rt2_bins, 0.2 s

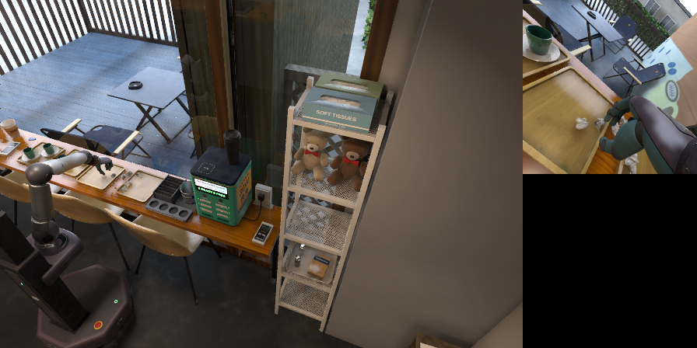R 556 64 87, 0 0 -100, 99 11 0, 28, tips 15 26 124, 24 69 125, 6 69 125, -10 40 66, -21 39 59. Base. Camera -501 -1362 1474, 68 26 -68, 36 -93 0

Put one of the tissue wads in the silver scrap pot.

0 130 134 125 128 128 129 167 128 128 128 128 128 128 128 128 128 128 128 128 128 128 128 128 128 128
